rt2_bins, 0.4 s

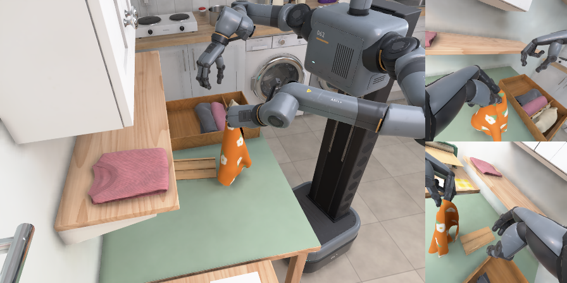R 517 -172 1171, -1 11 -99, 99 16 1, 35, tips 17 21 124, 26 73 125, 6 73 125, -13 40 67. L 523 8 1132, -37 -65 -67, -87 48 2, 0, tips 16 -42 124, 24 -54 126, 6 -50 124, -14 -43 56. Base. Camera 956 689 1699, -34 -69 -64, -88 47 -5

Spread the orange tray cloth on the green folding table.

0 125 117 108 178 135 125 161 128 128 128 128 128 128 128 128 128 128 128 128 127 139 146 144 119 136 255 128 128 128 128 128 128 128 128 128 128 128 128 128 128 128
